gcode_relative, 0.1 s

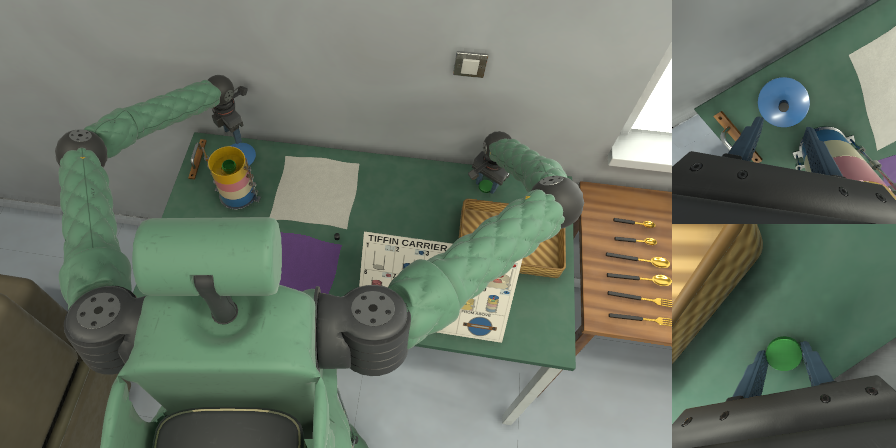R 822 -633 14, 1 0 -100, 65 76 1, 46. L 961 202 127, 0 0 -100, -77 -64 0, 56. Base. Camera -306 -233 1672, 51 5 -86, 2 -100 -5

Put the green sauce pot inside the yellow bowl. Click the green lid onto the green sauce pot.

T1 G91 G1 X0.0 Y0.0 Z0.0 A0.0 B0.0 C0.0 S41.0
T2 G91 G1 X0.1 Y0.1 Z-7.9
